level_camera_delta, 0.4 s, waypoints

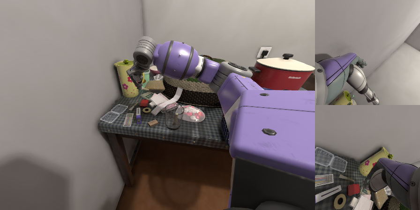R -95 255 534, 16 95 26, -70 -7 71, 0, tips 15 38 124, 16 56 125, 7 44 68, -10 41 59. L -232 -118 176, 64 -16 75, 76 31 -58, 96, tips 15 12 123, 21 -106 124, 4 -106 125, -13 -107 122. Camera 407, 0 57 82, 100 0 0

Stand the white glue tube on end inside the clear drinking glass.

R563454447468516534501t501506498i501494498m500500500r500500501 L500500500
